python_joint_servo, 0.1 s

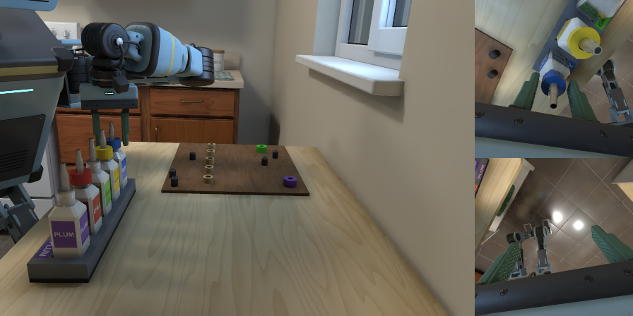R joints 152 62 -77 124 -56 112 -110, 358 -279 1041, 0 0 -100, 0 -100 0, 110. L joints 129 41 -75 128 104 -101 -122, 383 146 919, 0 -1 -100, -53 -85 0, 44. Torso joints 294. Base. Camera 1062 -317 1153, -56 76 -32, 80 60 4
right.servo_j([2.656, 1.086, -1.351, 2.165, -0.981, 1.953, -1.919])
right.gripper.move(0.110)
left.servo_j([2.250, 0.708, -1.315, 2.242, 1.816, -1.766, -2.131])
left.gripper.move(0.044)
torso.move(0.294)
base.move(0.000, 0.000, 0.000)

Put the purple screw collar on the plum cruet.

right.servo_j([2.655, 1.087, -1.352, 2.167, -0.983, 1.951, -1.919])
left.servo_j([2.307, 0.705, -1.303, 2.217, 1.877, -1.782, -2.130])
